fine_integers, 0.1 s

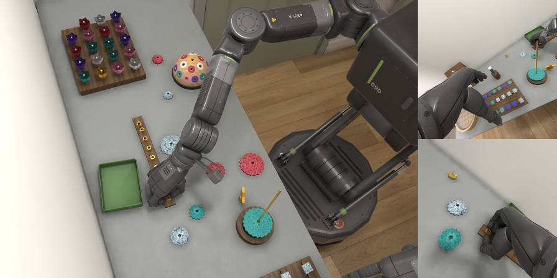R 724 -120 3, 2 14 -99, 100 -3 2, 10, tips 17 29 106, 18 65 107, 6 44 75, -10 40 66, -21 39 59. L 534 277 293, -2 -8 -100, -98 20 0, 96, tips 15 12 123, 21 -106 124, 4 -106 125, -13 -107 122, -28 -104 102. Camera 901 168 978, -34 -34 -88, -82 56 9
72389,-12020,319,-21887,-21321,-1702,1003,1724,2926,10603,1754,6487,10736,605,4371,7457,-966,4020,6601,-2098,3891,5929,53384,27698,29290,19411,-23852,833,9600,1506,1200,12308,2108,-10565,12424,400,-10618,12530,-1252,-10691,12154,-2812,-10437,10222

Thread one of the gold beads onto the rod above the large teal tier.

72392,-11982,214,-21887,-21321,-1701,898,1714,3094,10662,1754,6287,10736,594,4361,7399,-969,4021,6609,-2074,3893,5937,53383,27690,29290,19412,-23858,825,9600,1506,1200,12308,2108,-10565,12424,400,-10618,12530,-1252,-10691,12154,-2812,-10437,10222
